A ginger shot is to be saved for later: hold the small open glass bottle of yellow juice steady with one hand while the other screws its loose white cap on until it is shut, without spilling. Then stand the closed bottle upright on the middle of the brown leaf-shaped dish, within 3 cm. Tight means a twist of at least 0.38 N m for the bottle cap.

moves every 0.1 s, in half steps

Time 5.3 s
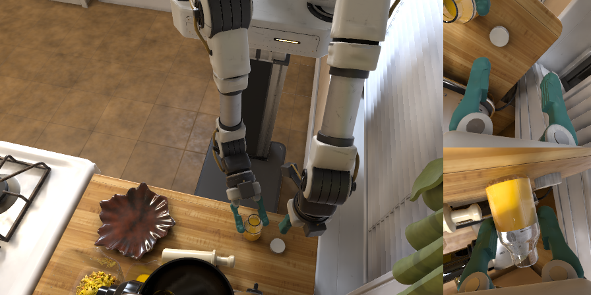C557 R520685315526542413596500528043e502587382 L542666310500600500599500512056e551560366

R499498503500500500490
R499494503500500500490
R497490504499500498490
R497484506 L495500503
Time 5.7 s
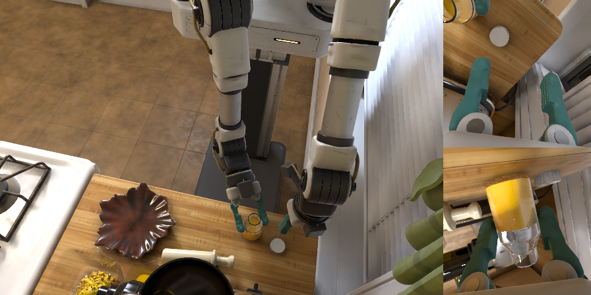C557 R520684315526542413596500528043e502586382 L542666309500600500599500512056e551560366

R493480513 L485502501
R489482522 L475516500
R483488527 L468538499
R478494535 L469558501
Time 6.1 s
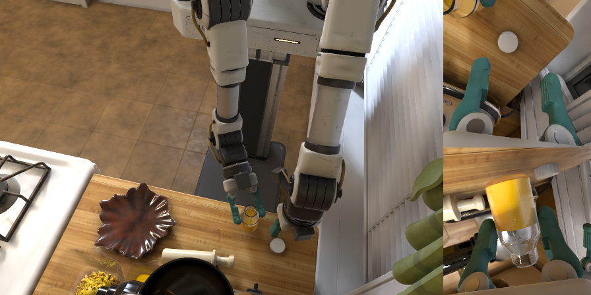C557 R517681320526542413596500528043e502583382 L537672309500600501599500512056e549564365

R473496542 L477566499
R473498547 L485560501
R475500543 L492542502
R481498533 L496522502
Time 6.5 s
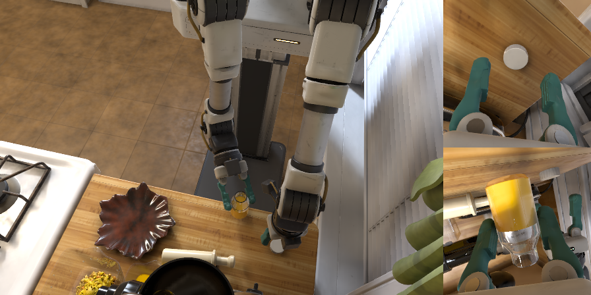C557 R512681328526542413596500528043e500581382 L534683309500600501599500512056e547574362

R487498523
R493498513
hold
R499498503
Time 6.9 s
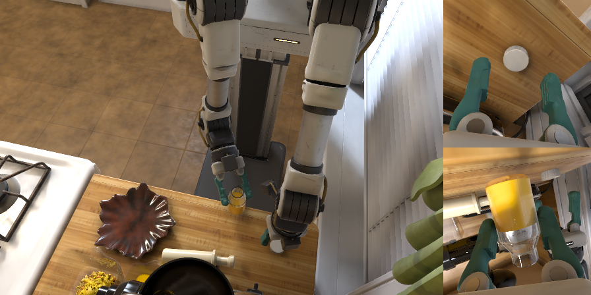C557 R511681330526542413596500528043e500581382 L534684309500600500599500512056e547575362

hold
hold
L499508503500500500494
L500520500
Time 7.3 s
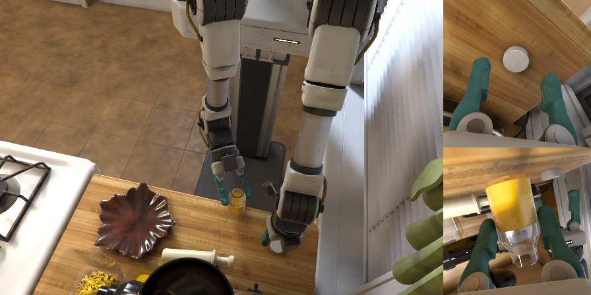C557 R511681330526542413596500528043e500581382 L534685309500600500599500512056e547576362

L500528500
L500530500
L500528500
L498522501
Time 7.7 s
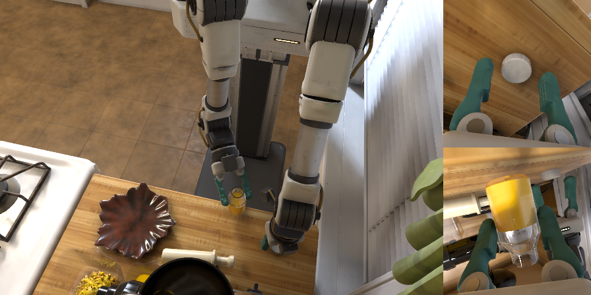C557 R511681330526542413596500528043e500581382 L534691308500600501599500512050e547582361

L499518503
L499516503
hold
hold
